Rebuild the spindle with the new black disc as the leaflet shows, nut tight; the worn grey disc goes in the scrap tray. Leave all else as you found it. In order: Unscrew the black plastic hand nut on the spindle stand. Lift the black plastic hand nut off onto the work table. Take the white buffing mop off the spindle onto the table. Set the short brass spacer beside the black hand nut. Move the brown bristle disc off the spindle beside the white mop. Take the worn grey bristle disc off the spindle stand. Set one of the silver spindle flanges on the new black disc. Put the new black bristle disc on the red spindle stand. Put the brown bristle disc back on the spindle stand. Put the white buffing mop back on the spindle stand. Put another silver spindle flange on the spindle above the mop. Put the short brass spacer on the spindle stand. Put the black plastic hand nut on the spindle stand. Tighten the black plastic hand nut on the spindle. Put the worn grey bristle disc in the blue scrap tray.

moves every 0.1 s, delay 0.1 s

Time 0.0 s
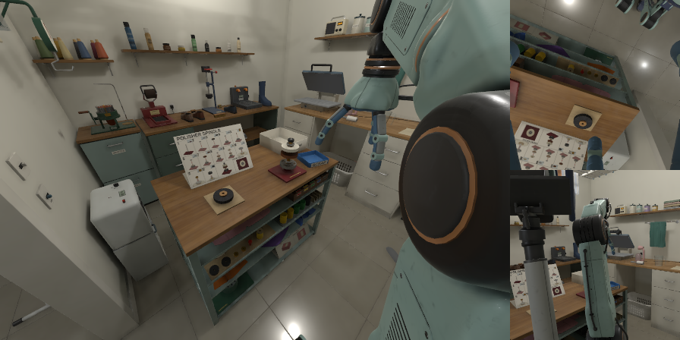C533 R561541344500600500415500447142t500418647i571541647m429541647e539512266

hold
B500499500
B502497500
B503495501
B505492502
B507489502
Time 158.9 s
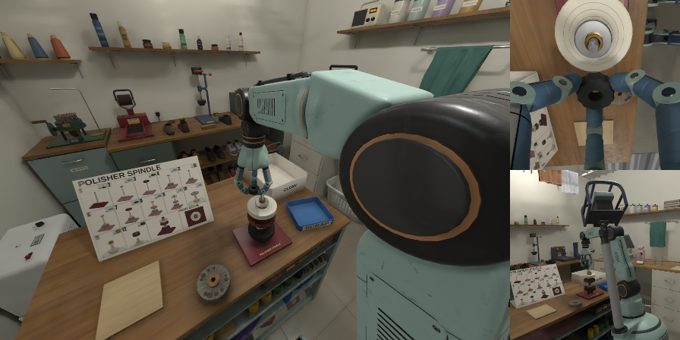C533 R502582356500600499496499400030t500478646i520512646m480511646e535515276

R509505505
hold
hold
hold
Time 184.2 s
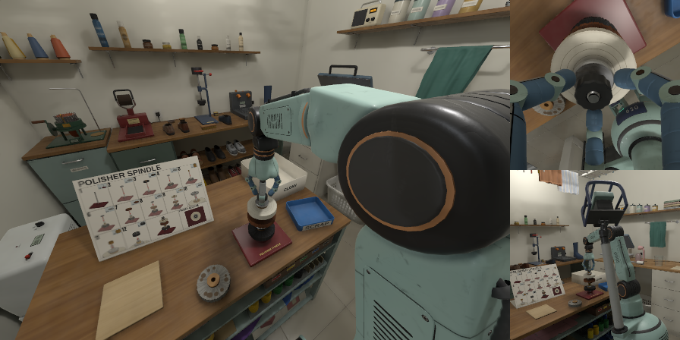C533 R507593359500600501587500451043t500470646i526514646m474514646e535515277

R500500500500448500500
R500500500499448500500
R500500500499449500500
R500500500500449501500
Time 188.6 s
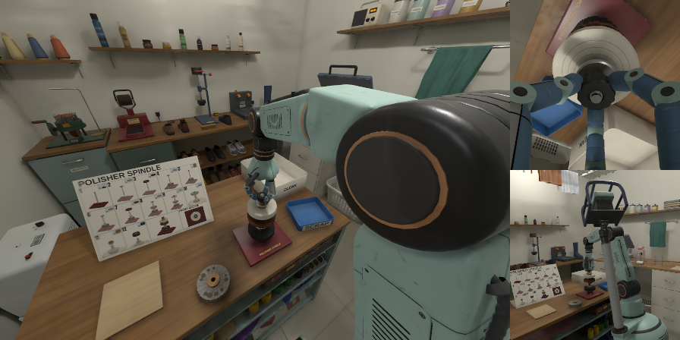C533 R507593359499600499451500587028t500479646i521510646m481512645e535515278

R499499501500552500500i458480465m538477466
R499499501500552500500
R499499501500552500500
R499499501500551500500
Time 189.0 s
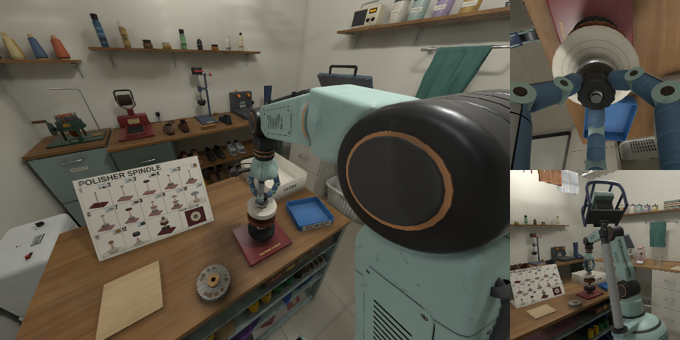C533 R507593358499600500526500596028t500479646i521510646m482512645e535515278

R499499502500552499500
R499499502500552499500i457482465m536474467
R500499502501553500500
R500499502501550500500
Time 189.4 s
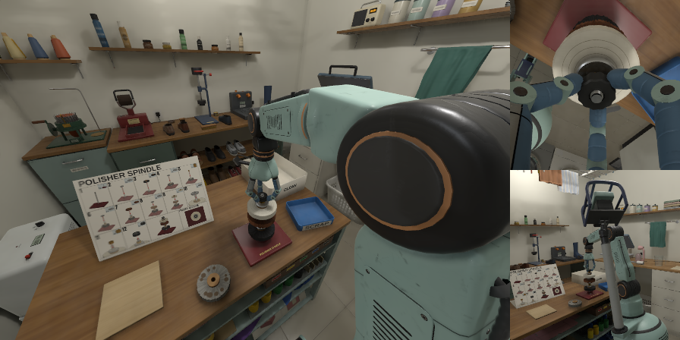C532 R506593358500600500586500551028t500479645i522509646m483513645e535515278

R500499502500531500500
R500498503500512500500i455485465m534472468
hold
Ri454486464m533470467
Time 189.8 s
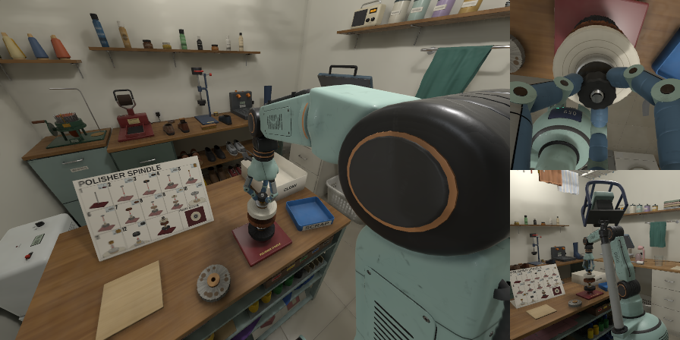C533 R506593358499600500599501516029t500479645i523508646m484515645e535515277

R501499502500504499500
R501499502500518499500
R501499502500531500500i453487464m533469467
R501499502500524500500
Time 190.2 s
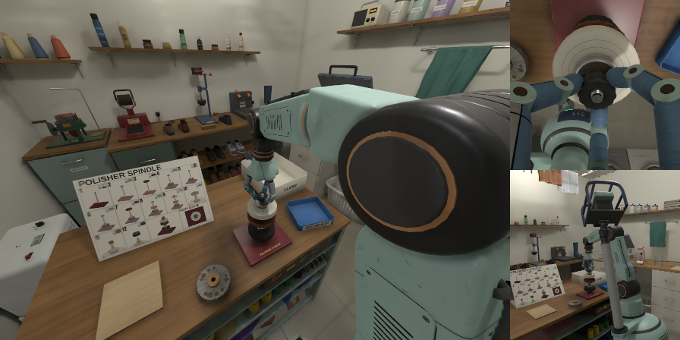C533 R506593358500600501600500500029t500479645i523507645m484516645e535515277

Rt501533479i453491466m531465466
R501498501500503499500
Rt501533479i453493466m530462466
hold
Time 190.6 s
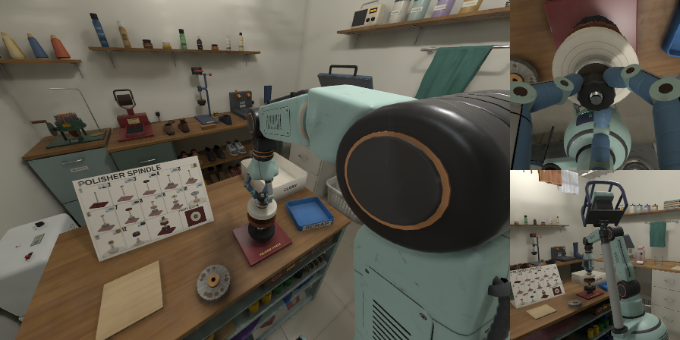C533 R506593359500600500599500486028t500479645i522505645m485518645e535515278

Rt501526485i459492473m528468472
Rt500509496i486496494m509488494
Rt500499500i501500500m499500500
Rt500497500i502502500m497501500
R501499500t500496500i504504500m496502500
Rt500487500i511511501m487503500
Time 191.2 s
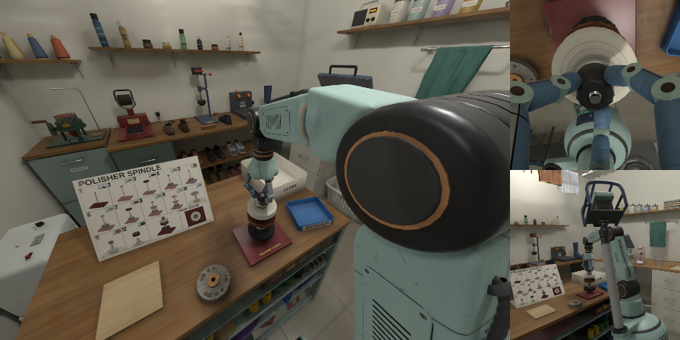C533 R506593359500600500599500485034t500476646i524505645m483519646e535515278

Rt500485500i509511501m486501501
Rt500490501i505509501m489499501
Rt500497500
R500498500t500501500i500502500
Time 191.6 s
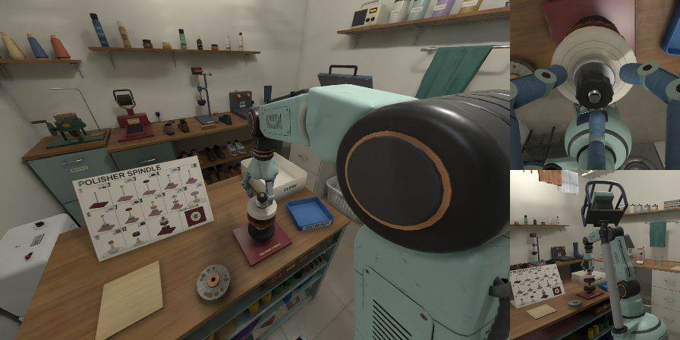C533 R507593359500600500599500485058t500462646i532516646m470520646e535515278

R500489500t500501500
R499480499500499501500i500501500
R493475492500496501500
R485476483500493500500
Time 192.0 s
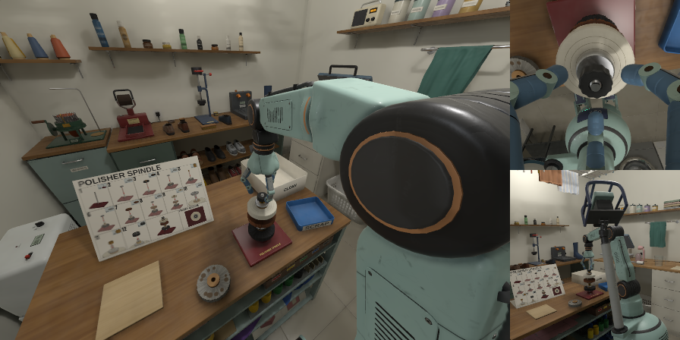C533 R506587358500600500599501486058t500463646i532518646m469519647e535515277

R475486473500488500500
R468497465500484500500
R465504462500482500500
R466508463499482500500t500494500i505504500m494503500
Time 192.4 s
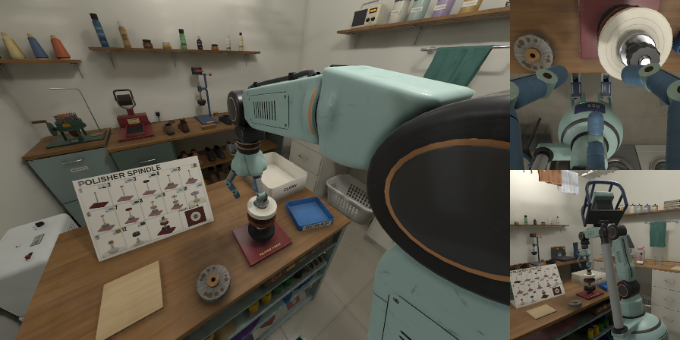C533 R495582346500600501600500505058t500463646i532518646m469519647e537513270

R468518466499481501500t500482500i516509500m483509500
R472529470499481501500t500471500i525515500m474514500
R478538475499481501500t500476500i522513500m478512500
R482544480499482501500
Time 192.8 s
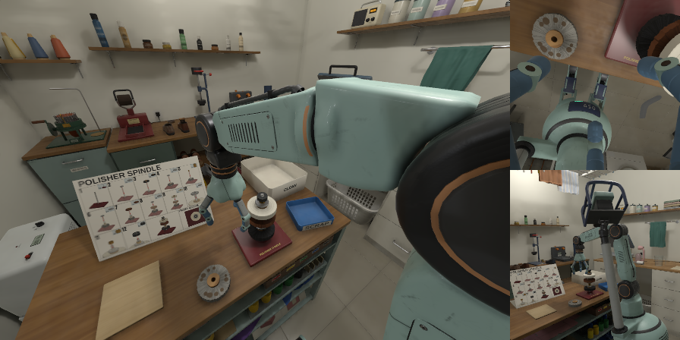C533 R482592331500600501594500533101t500440647i550529647m450529647e539512267

R484548483500483501500
R485548484500483500500
R486547484500483500500
R486547484499483501500
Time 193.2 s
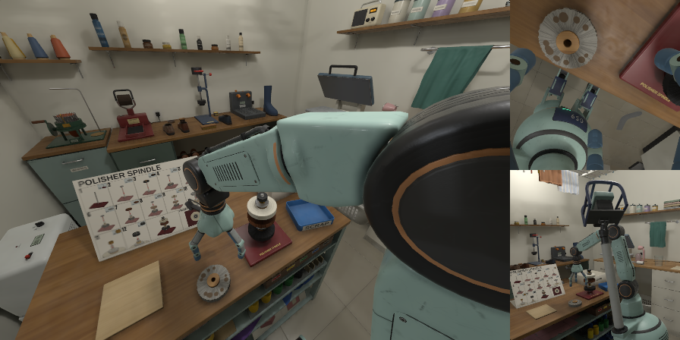C533 R475612324501600500582499557120t500432647i559534647m442534647e535513270

R486546484499483501500
R487542486500484501500
R490533489500488501500
R494521492500493501500
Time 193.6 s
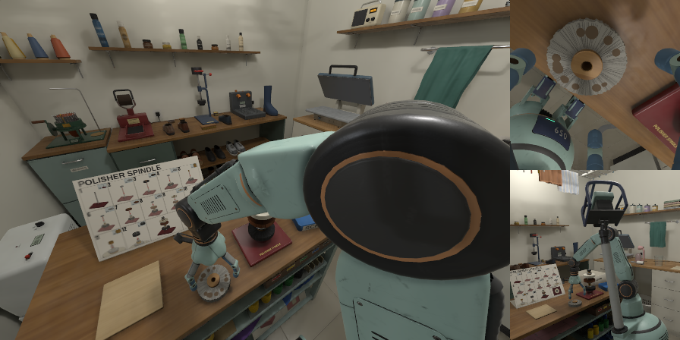C533 R469631317500600500566500575120t500432647i559534647m441534647e527516276

R497510496500496501500
hold
hold
hold
R501511500500501500500
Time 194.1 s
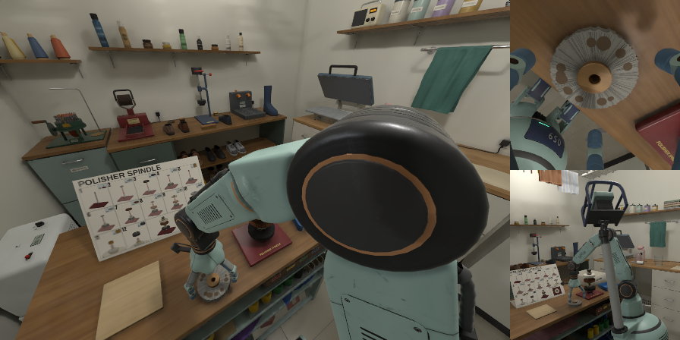C533 R468635316499600500562501578120t500432647i559534647m441534647e524518278

R500522499
R500523499
R500518500t500506500i496497500m504498500
R500510500501500500500
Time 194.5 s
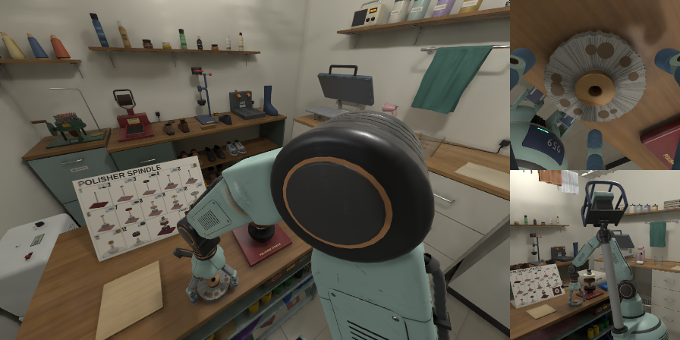C533 R468642315500600499563501578120t500432647i559534647m441534647e520520280

Ri496497500m504498500
Ri496498500m504498500
Ri496498500m504498500
Rt500501500i496498500m504498500
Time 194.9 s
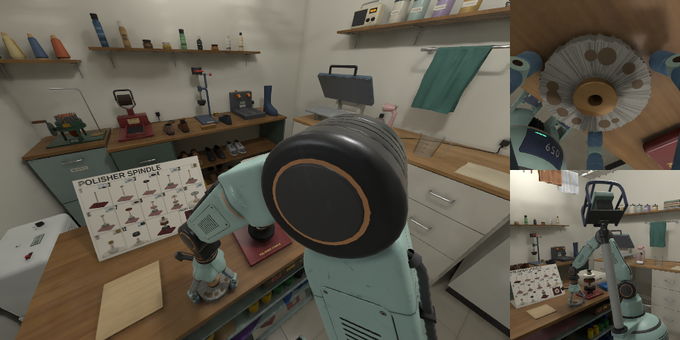C533 R468645316500600500563500578108t500438647i554531647m447531647e519520281

Rt500503500i496497500m504497500
Rt500503500i496497500m504497500
Rt500504500i495497500m504497500
Rt500503500i500501500m501500500
Rt500506500i491495500m509495500
Rt500522498i471483495m529484495
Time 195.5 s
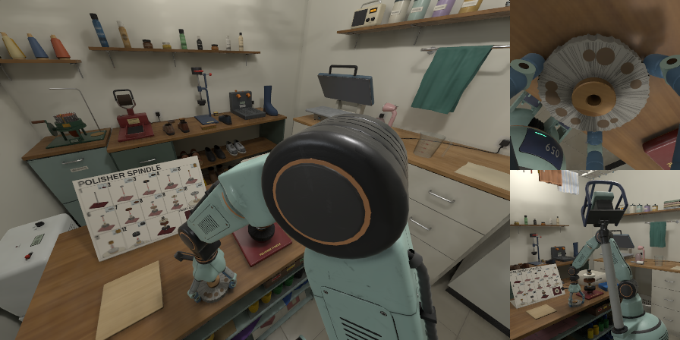C533 R468645316500600500563500578099t500442647i550528647m451528647e519520281

Rt500537493i453473484m547473484
Rt500542490i448471478m551471478
Ri449472479m550471479
Rm550472479
Ri450471479
hold
R500498500
R500489500
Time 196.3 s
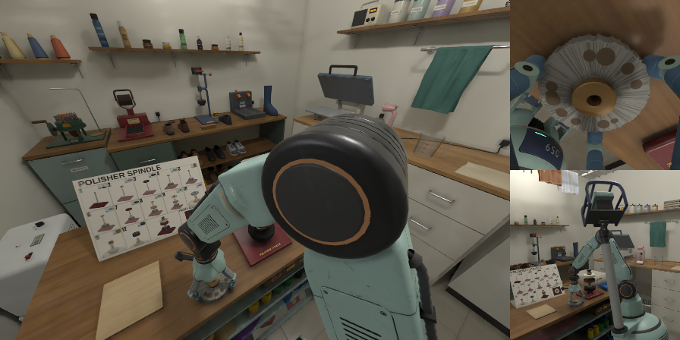C533 R468645316500600500563500578094t500444646i548527646m453527646e519520281

R500478500
R502466501
R504458503500501500500
R507453506499504499500
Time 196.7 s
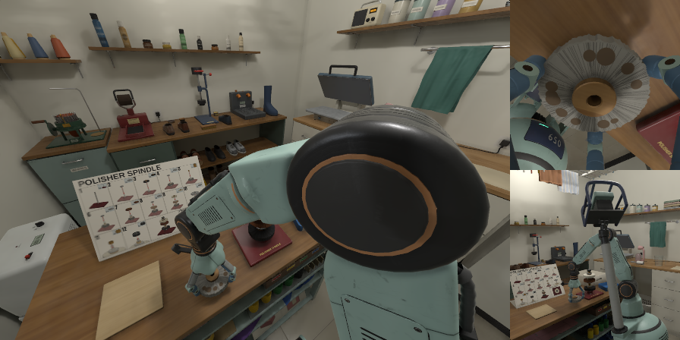C533 R468633316499600501563500578094t500444646i548527646m453527646e524518278

R510451509499507499500
R513450511500508500500
R514450512500508500500
R514451512500508499500
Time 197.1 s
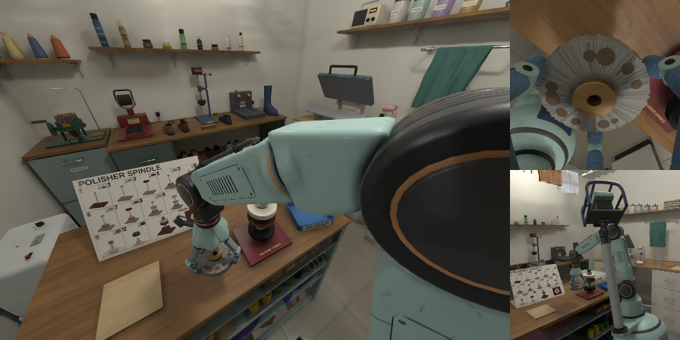C533 R473612320499600500570500571094t500444646i548527646m453527646e534513270

R514451513500509499500
R517453515500509499500
R522456518500509499500
R528466524500509500500
